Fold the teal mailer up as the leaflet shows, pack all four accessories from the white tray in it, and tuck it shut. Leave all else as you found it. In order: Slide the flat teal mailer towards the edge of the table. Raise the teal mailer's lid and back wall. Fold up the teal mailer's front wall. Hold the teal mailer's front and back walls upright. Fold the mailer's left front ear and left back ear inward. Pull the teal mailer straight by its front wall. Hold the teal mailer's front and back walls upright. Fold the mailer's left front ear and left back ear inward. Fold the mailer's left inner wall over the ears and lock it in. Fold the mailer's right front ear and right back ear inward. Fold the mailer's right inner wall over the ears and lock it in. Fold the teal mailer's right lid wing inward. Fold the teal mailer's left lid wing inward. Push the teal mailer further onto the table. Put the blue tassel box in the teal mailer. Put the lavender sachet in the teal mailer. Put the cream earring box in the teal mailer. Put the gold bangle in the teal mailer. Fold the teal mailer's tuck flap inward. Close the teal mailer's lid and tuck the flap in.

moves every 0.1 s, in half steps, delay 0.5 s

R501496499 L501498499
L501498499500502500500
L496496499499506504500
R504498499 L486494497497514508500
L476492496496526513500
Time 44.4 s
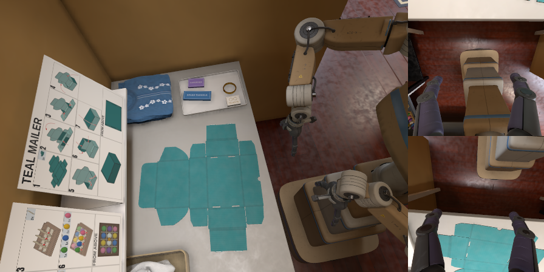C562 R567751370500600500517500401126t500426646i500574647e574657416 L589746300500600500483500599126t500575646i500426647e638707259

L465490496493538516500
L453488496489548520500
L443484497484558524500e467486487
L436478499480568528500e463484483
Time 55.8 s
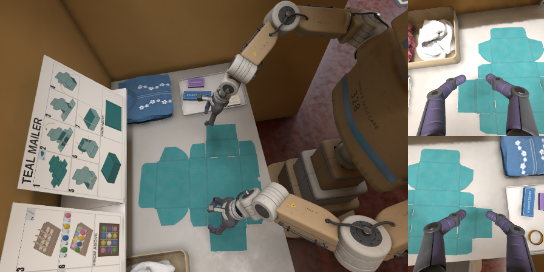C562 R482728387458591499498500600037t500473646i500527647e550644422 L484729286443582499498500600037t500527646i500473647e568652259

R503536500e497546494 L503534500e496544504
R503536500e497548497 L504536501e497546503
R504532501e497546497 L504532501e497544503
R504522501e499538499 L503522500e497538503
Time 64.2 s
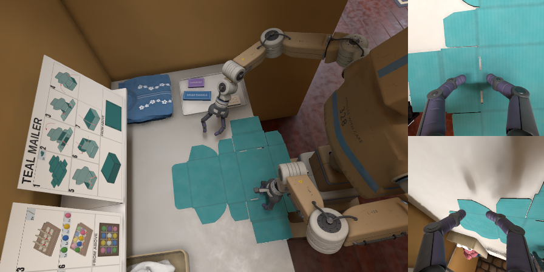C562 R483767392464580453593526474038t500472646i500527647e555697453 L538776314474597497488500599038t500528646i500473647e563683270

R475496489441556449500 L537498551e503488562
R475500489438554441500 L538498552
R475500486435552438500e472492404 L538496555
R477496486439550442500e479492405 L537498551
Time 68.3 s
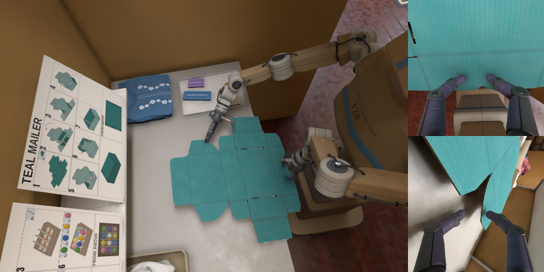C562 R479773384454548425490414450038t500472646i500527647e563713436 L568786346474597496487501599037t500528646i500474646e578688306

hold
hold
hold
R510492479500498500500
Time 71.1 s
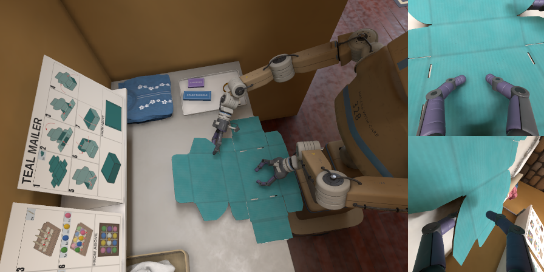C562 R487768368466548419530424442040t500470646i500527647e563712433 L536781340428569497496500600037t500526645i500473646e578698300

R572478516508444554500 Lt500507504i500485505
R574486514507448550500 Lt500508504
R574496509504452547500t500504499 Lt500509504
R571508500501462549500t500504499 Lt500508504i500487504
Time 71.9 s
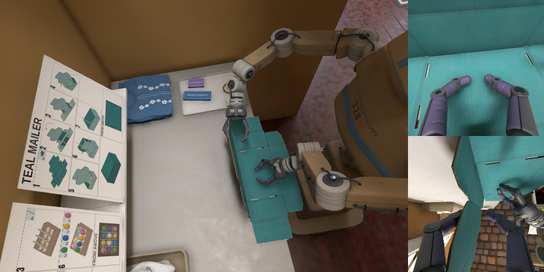C562 R512755374496550414600497493038t500472646i500527647e566702458 L535782341428569499496497600023t500524644i500484643e578698299

R540532503500484542500t500502500 Lt500511503i500483504
R534532506503486537500 Li500483504
R534534503504488533500 Lt500512503i500482504
R527526499503492520500t500511498 L503524492496500493500i500481504
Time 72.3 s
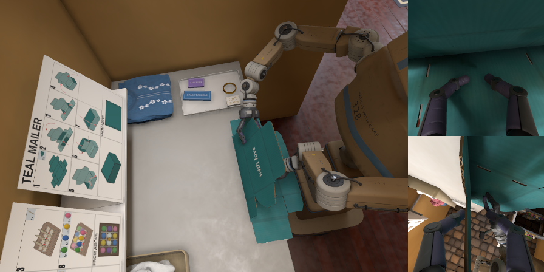C562 R529760374495549413590539518037t500474646i500527647e572703468 L536781341428569499496498600028t500524646i500479645e578698298

Rt500516498 Lt500513503i500480504
Rt500519497 Lt500514503i500479504
R516508496503496497500t500521496 Li500478504
Rt500523496 Lt500515503i500477504
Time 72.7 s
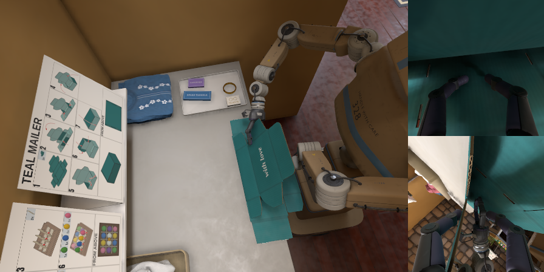C562 R535766375489547413571565526046t500464647i500527647e577706473 L536781341427568499496498600029t500524646i500478645e578698299

Rt500524495 Li500476504
Rt500526494 Lt500516503i500475504
Rt500526494 Li500474504
Rt500527493 Lt500517503i500473504
Rt500528493 Li500472504
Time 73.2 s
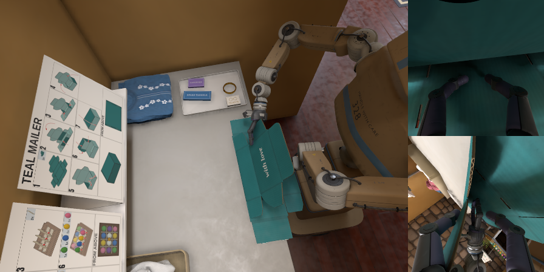C562 R536768375487547413566570527048t500462647i500527647e578707474 L536781341426567499497498600030t500525646i500478645e578699299

Rt500528492 Li500471504
Rt500526492i500502500 Li500470504
R506498494500502480500t500518494i500509500 Lt500517503
R487476490499510456500t500516494 Li500469503
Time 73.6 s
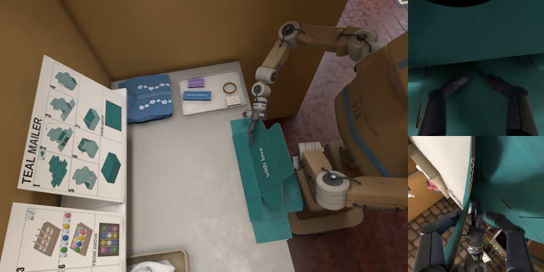C562 R536768375487547413566570528045t500466647i500527647e578707474 L536781340426567499497498600031t500525645i500477645e578699299

R458456491497518435500t500513495 Li500468503
R431446499500526424500t500508496 Lt500514502i500469503
R412450506501532419500t500501499 L503524494t500512501i500471502
R408466504501536425500t500489503
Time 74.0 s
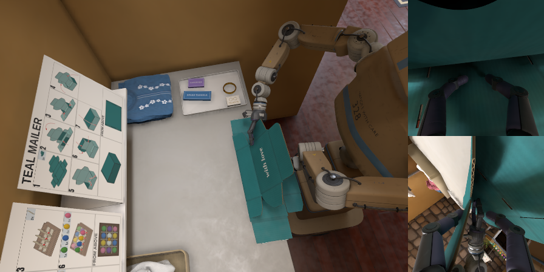C562 R535767375487547413566570527042t500468647i500527647e578707474 L536781340426567499497499600031t500525645i500477645e578699299

R411482507500544432500t500485504 Lt500511501
R419496513499550442500t500486503 Lt500508501
R429506528494550452500t500491502 Lt500507502
R442512544494542460500 Lt500506502i500474503
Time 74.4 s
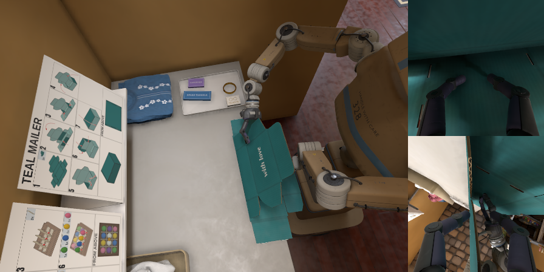C562 R528760374496549413592537516037t500481642i500535647e572704468 L536781340427568498497499600040t500529646i500472646e578698299

R458512557496530473500t500498500 Lt500505502
R472504562497516486500 Lt500504502
R490494581504506501500 L504514490i500476502
R510478598510496518500 L504494490t500503501i500476503
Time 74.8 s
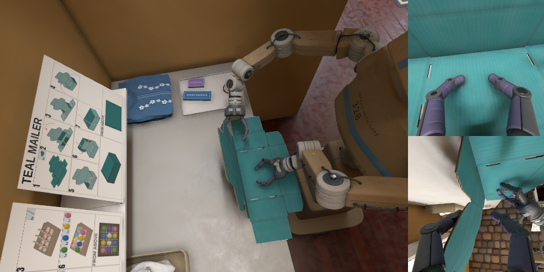C562 R509756376494550413598487486052t500467645i500536647e565702456 L536781341428569498496500600044t500532646i500471646e578698300

R541478583516486535500 L501484493500500494500i500478502
R574486545520476551500 L501478499500500494500t500497499i500493500
R610500520527464566500 L497478497500502483500t500495499i500517498
R640514504532452578500 L487484499500506463500t500495499i500523498
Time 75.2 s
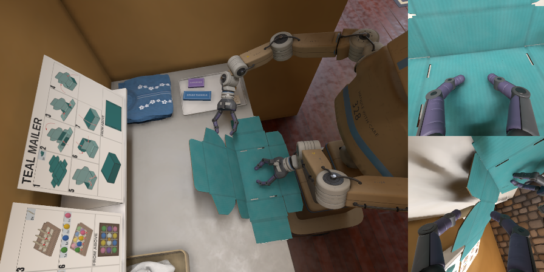C562 R500758386486548414588467467056t500463646i500536647e564703454 L536781341428569498497500600043t500531646i500471647e578698300

R656522494534452576500 L476488499500508452500i500519497
R653522489528460562500e582482559 L473490499501508453500i500510498
R650520472521474550500e569490541 L480500500503508463500
R643518445511488537500e549506524 L492512500503504480500i500502500
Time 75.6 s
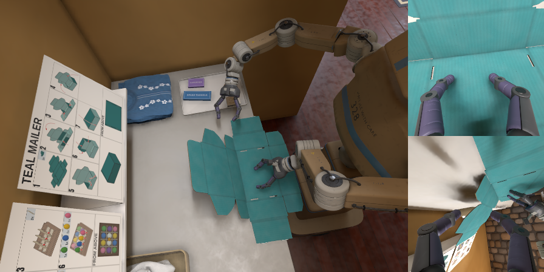C562 R503756403481553417594485469056t500463646i500536647e574699473 L535779340430571497497500600068t500533648i500449650e578695298

R636516418506498531500e521532504 L501522499501502493500
R629512397500504531500 L503526497
R605514395500508525500 L503524497
R572524408501508516500 L504526496
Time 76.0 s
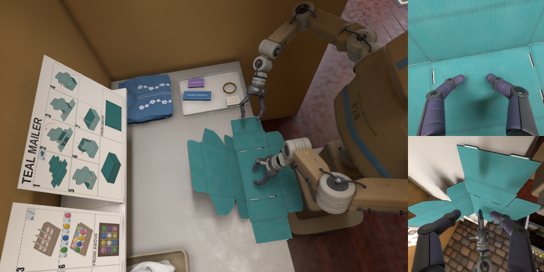C562 R535760405474561425589544506056t500463646i500536647e594696491 L531777340454589499501501600040t500528646i500471647e576688295

R538540425500504508500 L504528496
R517556438
R506546460
R501520482 Li500502502
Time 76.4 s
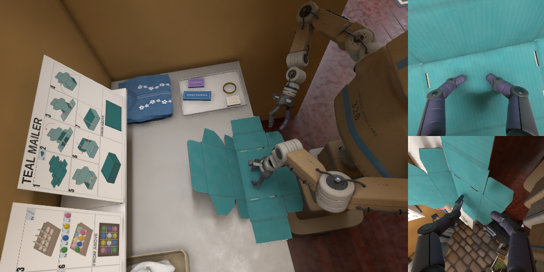C562 R563764389462557427575565512056t500463646i500536647e600703492 L530781340462593501504500600038t500528646i500473647e577690296

hold
hold
Li500503502
hold
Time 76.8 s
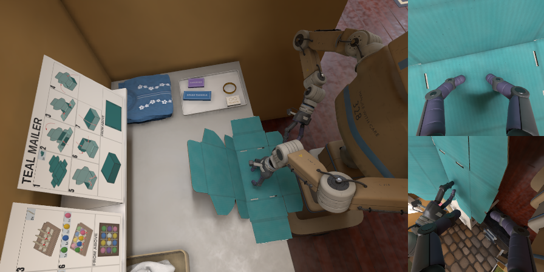C562 R574770374455555429570570510056t500463646i500536647e600726479 L530781340461592502504499600039t500527645i500472646e577691296

R499498499
R496500499 Lt500500502
R492502500 Li500503503
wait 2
Li500503502
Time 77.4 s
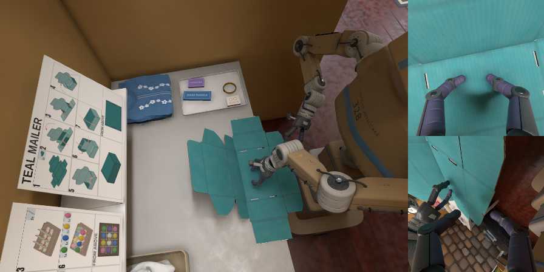C562 R574775371455554429570571510056t500463646i500536647e600729477 L530781340461592502504500600039t500527645i500472646e577691296

hold
R499502499t500496500i500505500
R494516494t500491500i500510500
R486532489500502500500
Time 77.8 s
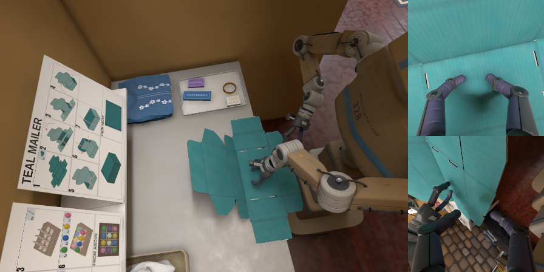C562 R573775371455554429570571510056t500463646i500536647e599728477 L530781340461592502504500600038t500527646i500472646e577690296

R472532489e482506482
R460520491
R460502494
R469484494501500499500
R480462494508504489500 Li500503501
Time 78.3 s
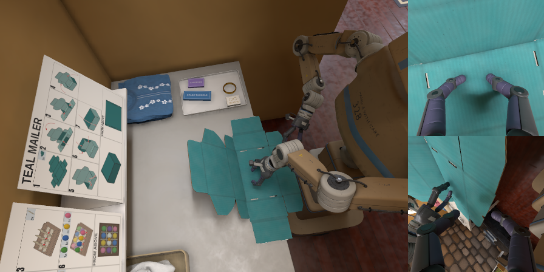C562 R572777371455554429570571510064t500459646i500540647e599729477 L530781340461592502504500600038t500528646i500473647e577690296

R490446493516510479500 Lt500500501
R487444490518512476500 Lt500501500
R483450489517510477500 Lt500501500
R470456493517510477500i500496499 Lt500500501i500504501
